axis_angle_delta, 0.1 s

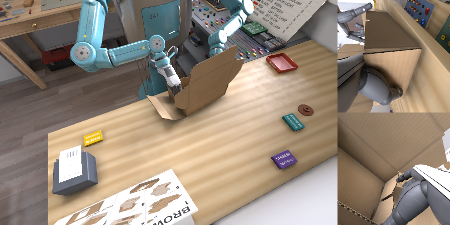R 504 -91 809, 14 1 -99, 99 5 14, 89, tips 12 -27 116, 15 110 122, 6 43 74. L 512 137 773, 71 18 -68, -27 96 -3, 14, tips 15 -35 123, 22 -64 124, 5 -64 124. Base. Camera 927 -276 1369, -51 18 -84, 39 92 -4

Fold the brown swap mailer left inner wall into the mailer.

right position: 0.0 -0.1 -0.4; rotation: -0.37 0.93 -0.08 0.5; gripper: 8.6; thumb: 0.0 0.2 0.1; index: 0.0 -0.4 0.1; middle: 0.0 0.0 0.0
left position: 0.0 0.1 0.1; rotation: -0.71 -0.66 -0.24 2.4; gripper: 0.0; thumb: 0.2 -3.0 -1.4; index: -0.1 1.5 -0.5; middle: 0.0 0.9 -0.4
base: 0.0 0.0 0.0
